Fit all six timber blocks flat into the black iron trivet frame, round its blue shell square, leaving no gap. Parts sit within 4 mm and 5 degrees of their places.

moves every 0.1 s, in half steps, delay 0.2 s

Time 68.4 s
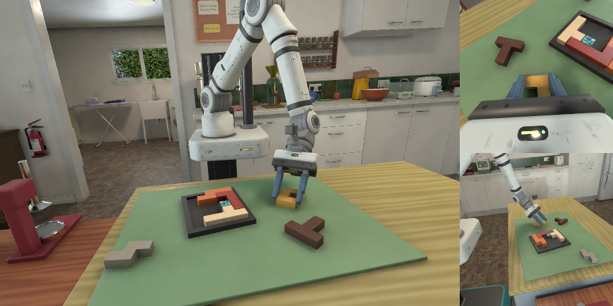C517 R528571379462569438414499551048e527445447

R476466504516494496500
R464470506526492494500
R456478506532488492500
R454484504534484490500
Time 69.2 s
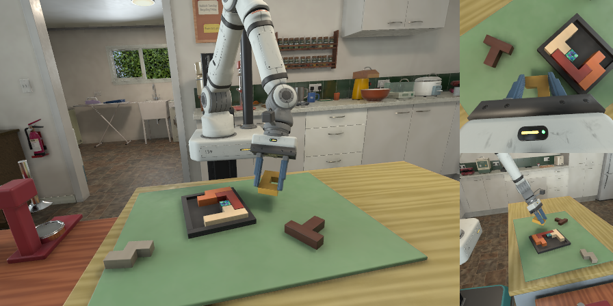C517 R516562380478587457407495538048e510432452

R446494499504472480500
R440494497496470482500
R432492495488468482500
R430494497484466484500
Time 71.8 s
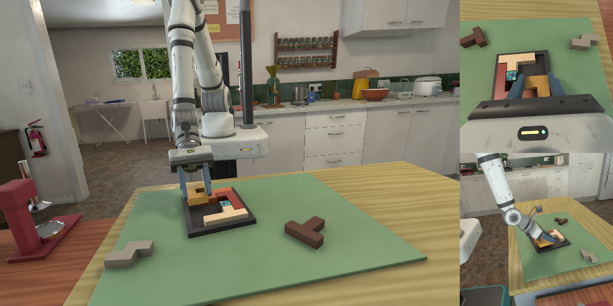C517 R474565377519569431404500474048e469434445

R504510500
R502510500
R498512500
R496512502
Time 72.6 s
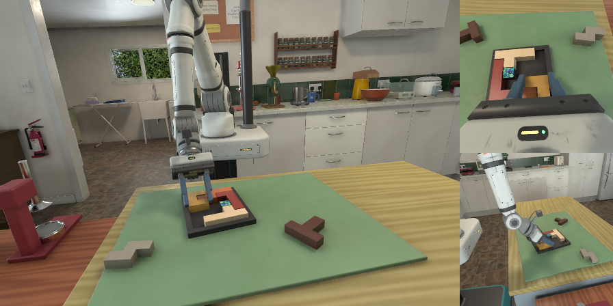C517 R474570378519569431404500474048e468438440

hold
hold
R500500500500500500513
hold
hold
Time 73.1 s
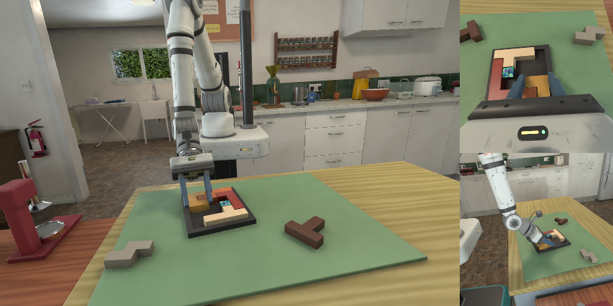C517 R475570377519569431404500474051e468438440

hold
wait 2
R500488502
R500478502
R502474500
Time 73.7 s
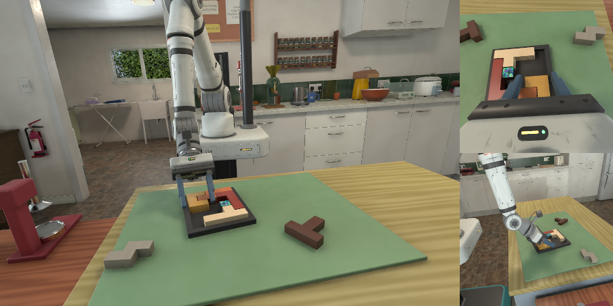C517 R475570377519569431404500474061e468438440

R508476496500498500480
R528474488500494500500
R550468478498488498500
R576470469498482498500
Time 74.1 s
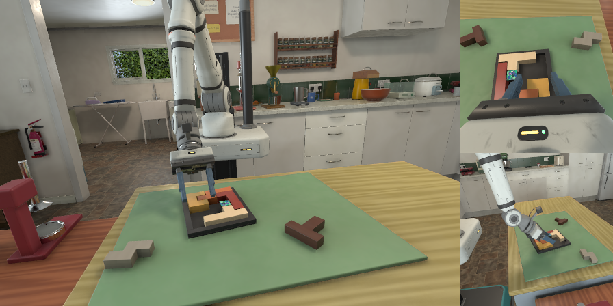C517 R476565377520569431404500473055e470435444

R594476461498476498500
R606482455498472500500
R608488455496472498500
R606494455496474498500
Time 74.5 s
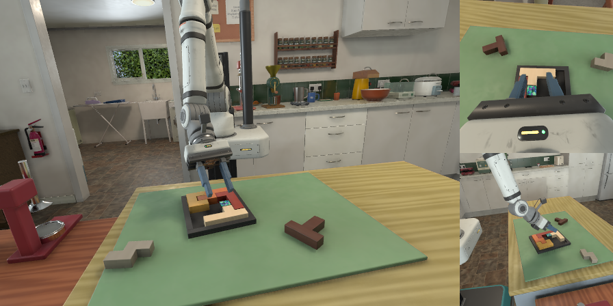C517 R494559369531568434409501458041e479433445

R604498457496474498500
R592502463498476498500
R574504471498480498500
R548506480498488498500
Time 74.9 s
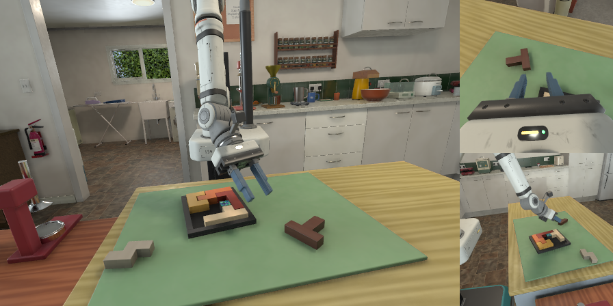C517 R513559361542567438417500444041e486436441

R528506490498494500500
R510504496
R502500500500498500500
hold
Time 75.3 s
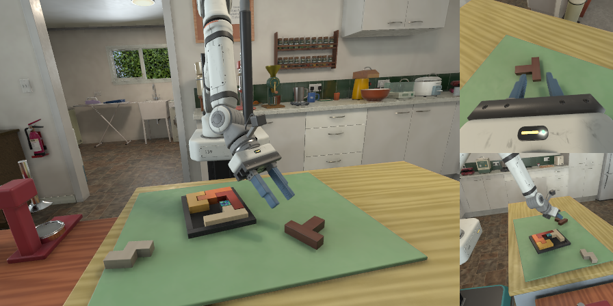C517 R522560357547566441422500438041e490439438

hold
R502502496
R508508490
R516520482
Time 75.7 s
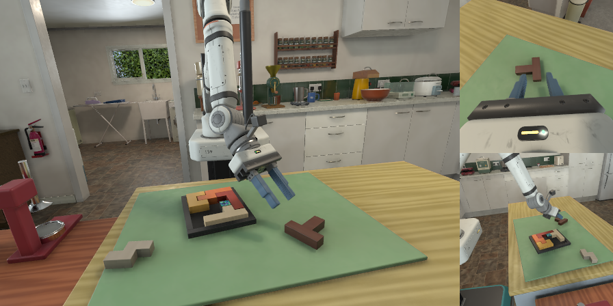C517 R522560357547566442422500437041e490439438

R520530474
R518542476
R512544482500500500491
R508536492
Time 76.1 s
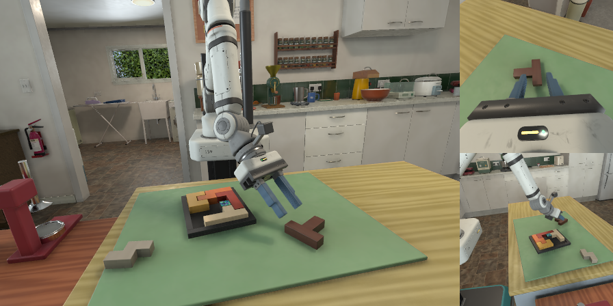C517 R526566353547566442422500437041e493445432

R504522498
hold
hold
hold
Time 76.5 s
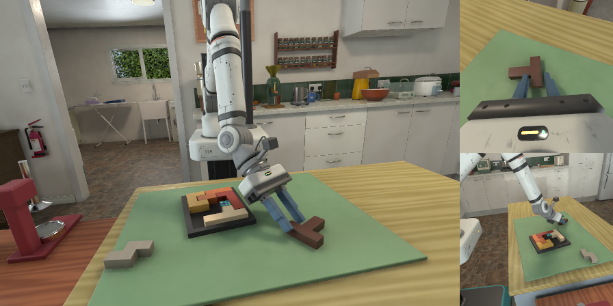C517 R527571352547566442422500437032e494449429

R500500500500500500483
hold
hold
hold
hold
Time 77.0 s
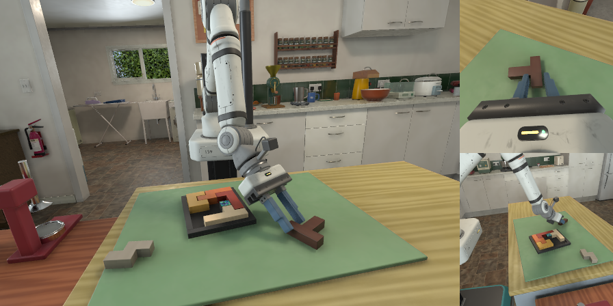C517 R527571352547566442422500437026e494449429

hold
hold
R500500500500500500490
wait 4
R498490500
R494480502500502500500
R472468510500506500500
R444464521500512500500
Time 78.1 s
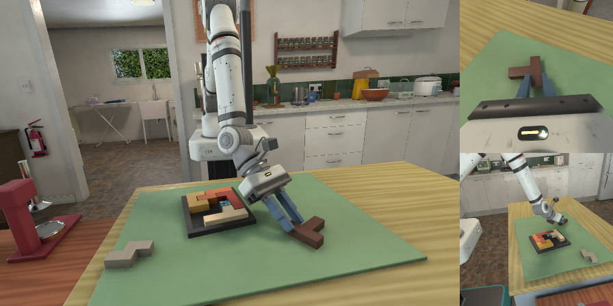C517 R527571352547566442422500437023e494449429

R410468531500518500500
R390474539500522500500
R378482541500526500500
R374486543500526500500
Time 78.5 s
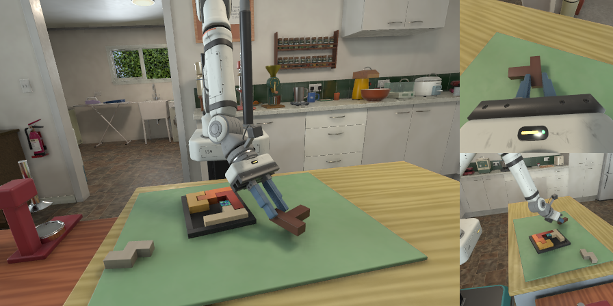C517 R514564356542566437417500445023e486440436

R374492543500526500500
R378496543500526500500
R392500537500524500500
R412504531500520502500
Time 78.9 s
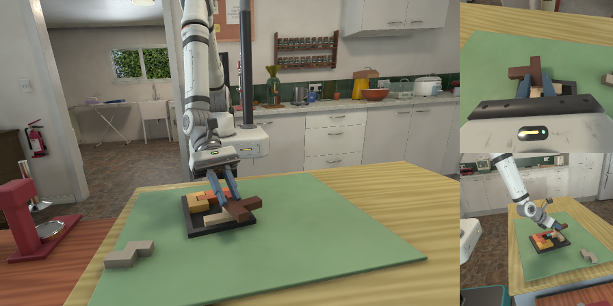C517 R491561364532566432409501459023e477436441

R448510517
R480516508500504500500
R496512500
hold
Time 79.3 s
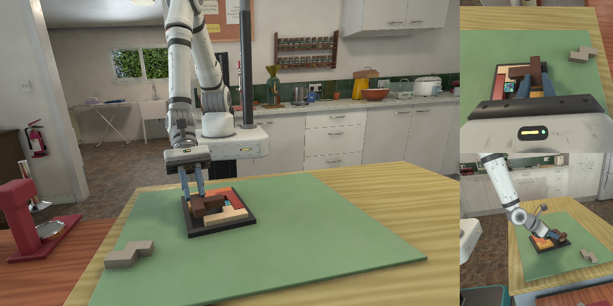C517 R473562371522566428404500471023e468436443

R500500500
hold
hold
hold
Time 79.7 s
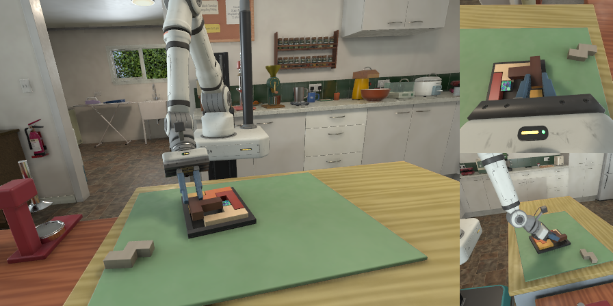C517 R473564371522566428404500471023e467436442

R500500500500502500500
hold
R502504500502502500500
R500508500
R500510500
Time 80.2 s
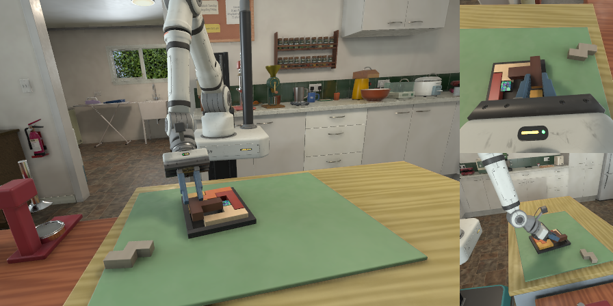C517 R473564370521566428404500472023e468436442

R500512500
R502510502500502500500
R504510504
R502510504500502500500
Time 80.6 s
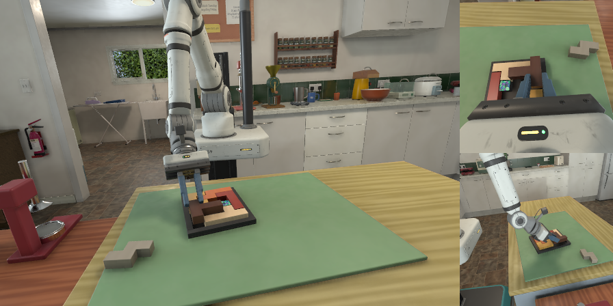C517 R473566370521566428404501473023e468438440

R500512502
R500512500
R498510498
R498508496
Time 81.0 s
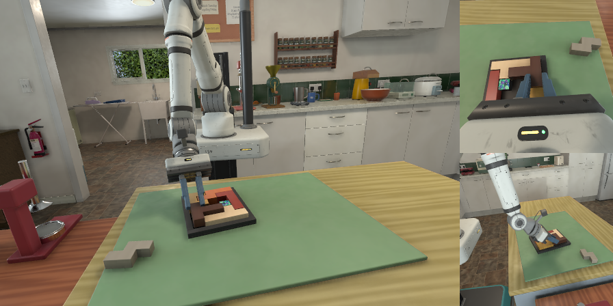C517 R474569371520566428404501474023e468440438

R498506498
R500504500
hold
hold
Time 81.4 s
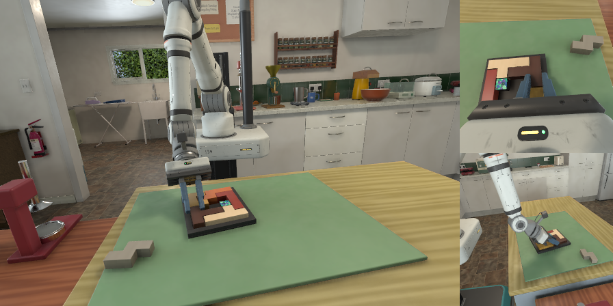C517 R473570370520566428404501474023e467441437

R500500500500500500513
hold
hold
hold
hold
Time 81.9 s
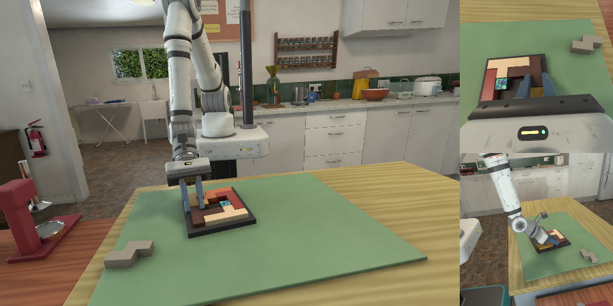C517 R473570370520566428403501474029e467441437

R500500500
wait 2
R500486500
R500474500
R500470500
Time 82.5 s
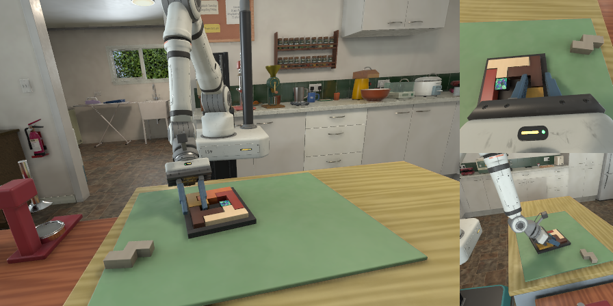C517 R473570370520566428404501474036e467440438

R494474496500502500530
R476468480500508500500
R454460462500516500500
R433464441500522500500
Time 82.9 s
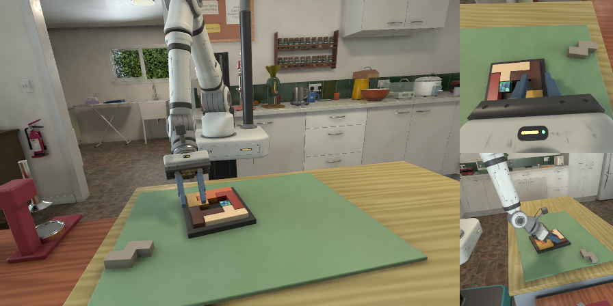C517 R472565370519566428403501475036e468437441

R421476429500526500500
R419490429500526500500
R429496441500524500500
R452502460500516502500
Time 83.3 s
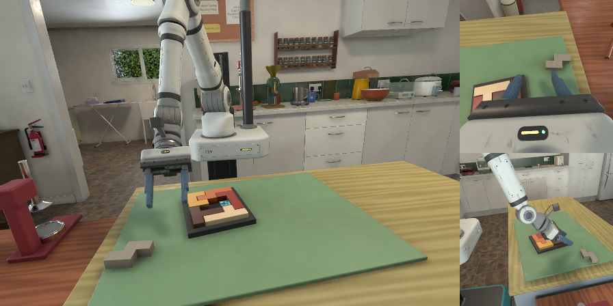C517 R457558356506566425400501492066e465437442

R472504476498510502500
hold
R496500498
hold
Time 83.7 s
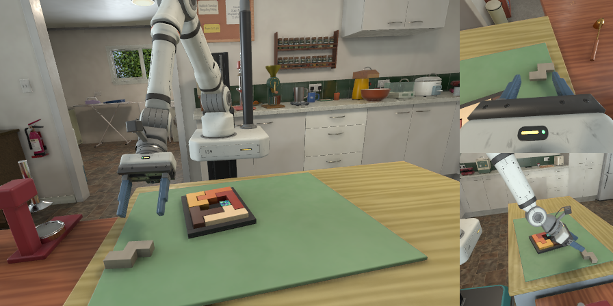C517 R450559350500566425400500500066e464439440

hold
R500504496
R500508488
R500518474
R500530466500500498500
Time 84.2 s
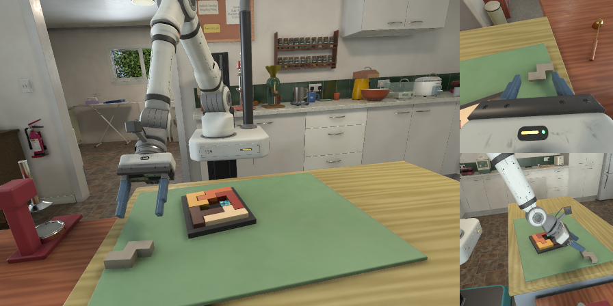C517 R450560349500566425400500500066e463440439

R500542468
R500544476500500500491
R500534486500500500500
R500522494
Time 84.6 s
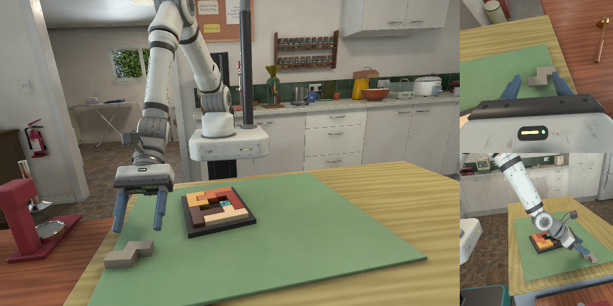C517 R450565344500566425400501500066e463445434

hold
hold
R500500502
R500500502500500500483
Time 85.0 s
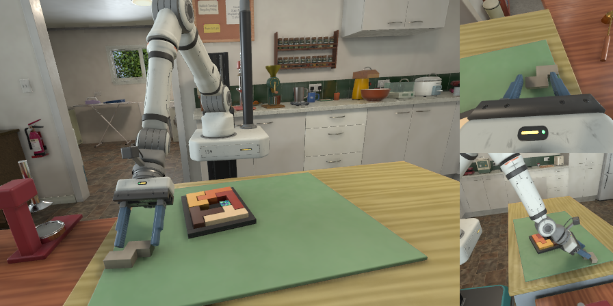C517 R450570342500566425400501500057e462449430

hold
R500500500
hold
hold
hold
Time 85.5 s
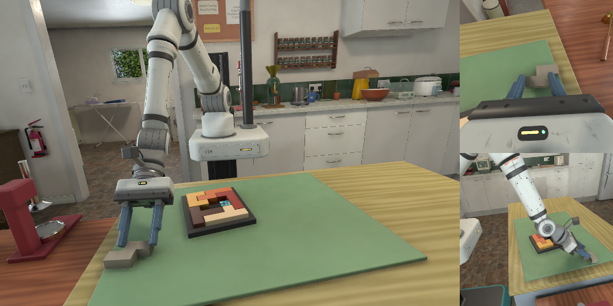C517 R450570342500566425400501500048e462450430

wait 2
R500492500
R504482504
R520470520500496500500
R540464540500492500500
R561466565500488500500
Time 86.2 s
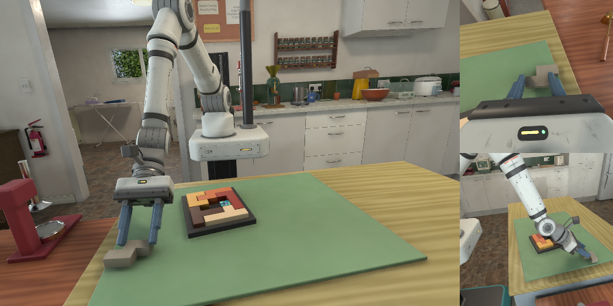C517 R450568343500566425400501500048e463447433

R575472581500486500500
R585480589500484500500
R587486591500484500500
R587492591500482500500
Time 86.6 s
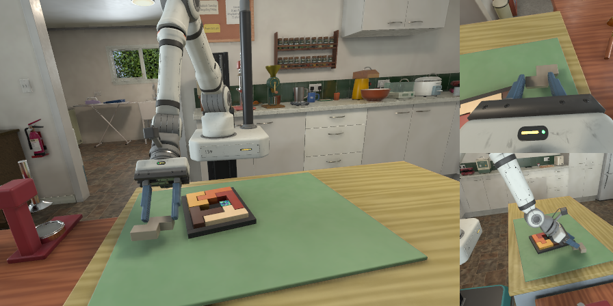C517 R463562356506566425400501492048e469437441

R585496589500484500500
R575502579500486500500
R561506565500488500500
R536512538
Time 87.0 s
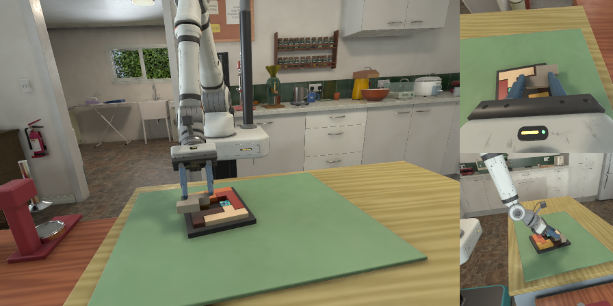C517 R480560374514566426402500481048e476432447

R514514514
R504512502
hold
hold
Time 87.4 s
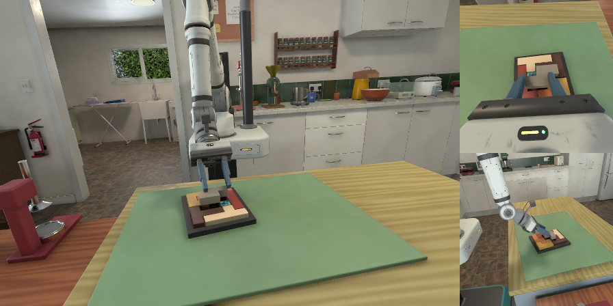C517 R487562381517566427403500477048e478432446

hold
R498500500500498500500
R498500500502496500500
R496500502502494498500
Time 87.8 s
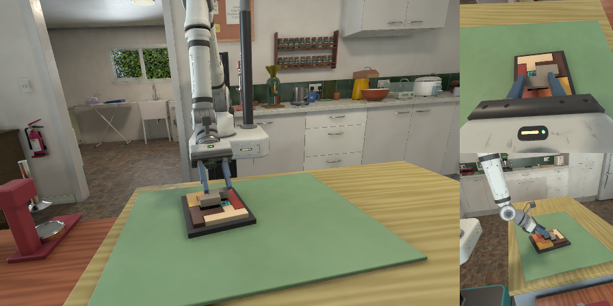C517 R487563381518566427403500477048e478433445

R498504500
R498510500500498500500
R500512500
R500512500
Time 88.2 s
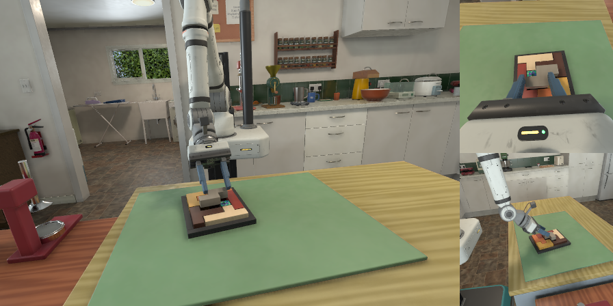C517 R486563381520566428403501474048e477433445

R500510500
R500512500
R500512500
R500512502
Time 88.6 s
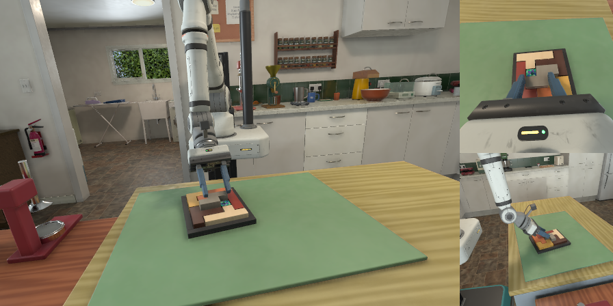C517 R486566381520566428404501474048e477435442

R500508500
hold
R500500500
hold
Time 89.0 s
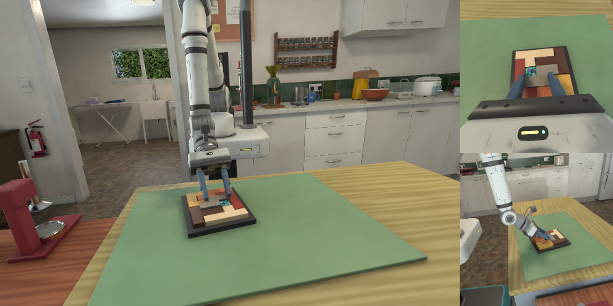C517 R486568381520566428403501474048e476437440

hold
R500500500500500500510
R500500500500500500508
hold
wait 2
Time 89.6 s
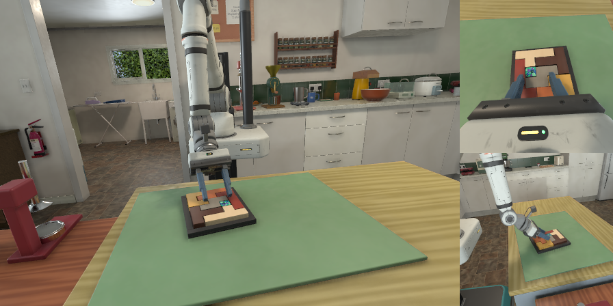C517 R486568381520566428403501474058e476437440

hold
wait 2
R500494500
R500482502
R498464506
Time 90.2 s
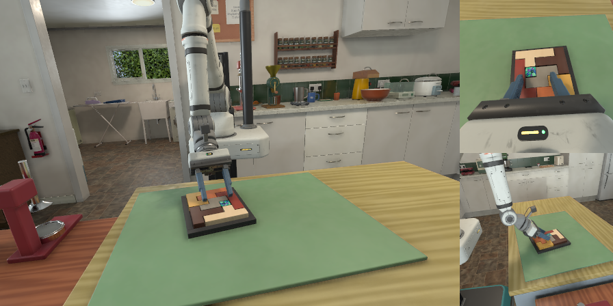C517 R486568381520566428403501474056e476436441

R498448510500500500540
R496442518500500500540
R494446524500500500540
R494462522500500500540
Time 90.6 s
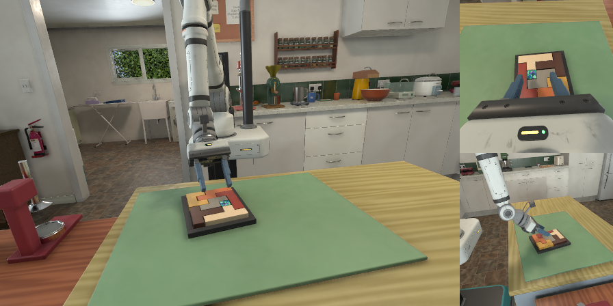C517 R486558383520566428403501474062e477429450

R496478516500500500539
R498492508
hold
hold
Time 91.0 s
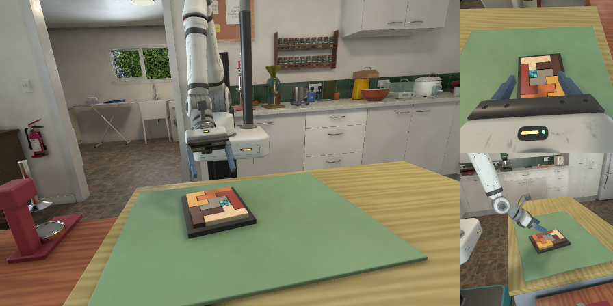C517 R485553386520566428403501474094e477425457

hold
hold
hold
hold
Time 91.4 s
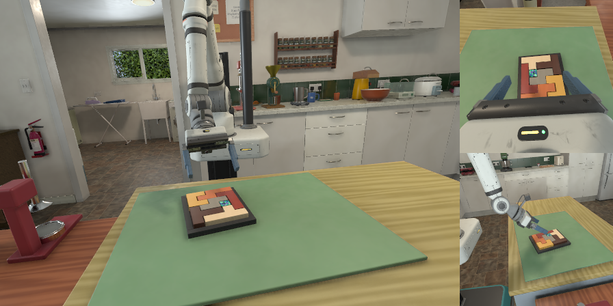C517 R485553387520566428403501474110e477425457

hold
hold
hold
hold
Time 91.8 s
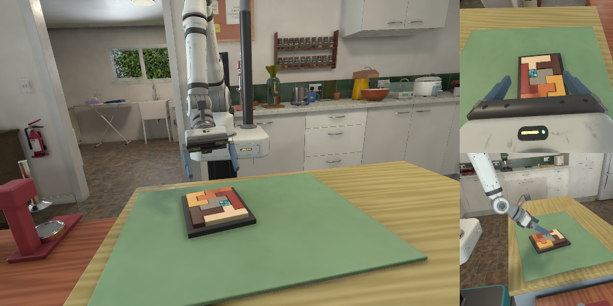C517 R485553387520566428403501474110e477425457

hold
hold
hold
hold
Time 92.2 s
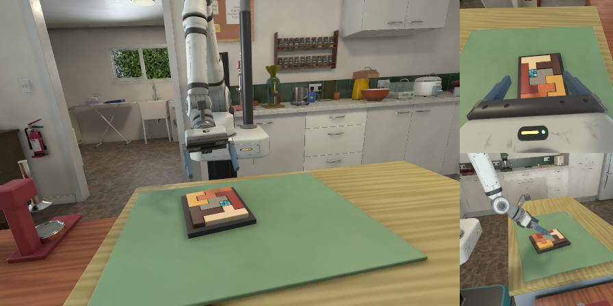C517 R485553387520566428403501474110e477425457

done
